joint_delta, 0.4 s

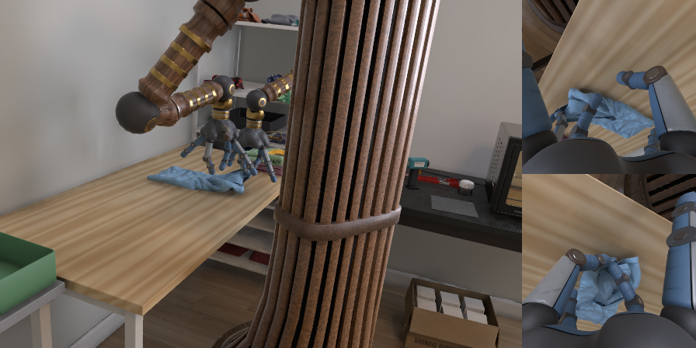R joints 32 67 -128 109 53 -65 -11, 456 -57 862, 0 0 -100, -24 97 0, 0, tips 0 -10 175, 129 0 171, 0 10 173, -115 0 177. L joints 82 40 -132 130 29 -100 3, 359 144 926, 0 0 -100, -49 87 0, 42, tips 0 31 179, 146 0 157, 0 -30 179, -146 0 157. Torso joints 558. Base. Camera -981 888 1427, 78 -54 -32, -54 -83 9

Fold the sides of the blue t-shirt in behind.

R514514506492521508477500t500515490i500500500m500479485r500500500 L497472489488479493527501i500500500m500501500r500500500 T499 B500500500
